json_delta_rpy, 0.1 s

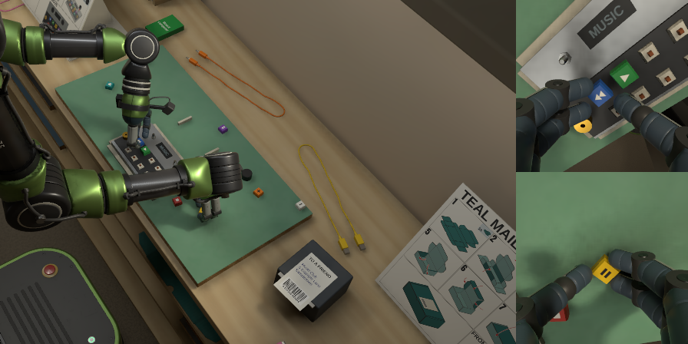R 445 -241 38, 1 0 -100, -14 -99 0, 13, tips 0 -17 146, 12 14 148, -12 14 147. L 415 -14 72, 0 0 -100, -70 -71 0, 17, tips 0 19 145, 12 -16 147, -12 -16 147. Base. Camera -6 -851 1215, 42 42 -80, 80 -60 10

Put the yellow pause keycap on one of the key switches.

{"right": {"grip": 0.00, "thumb": {"thumb_x": 0.0, "thumb_y": 3.3, "thumb_z": -0.9}, "index": {"index_x": 0.0, "index_y": -1.3, "index_z": -1.5}, "middle": {"middle_x": 0.0, "middle_y": -1.1, "middle_z": -0.8}}, "left": {"position": {"x": 3.1, "y": 3.3, "z": 2.3}, "rotation": {"roll": 0.8, "pitch": -0.8, "yaw": 0.0}}}
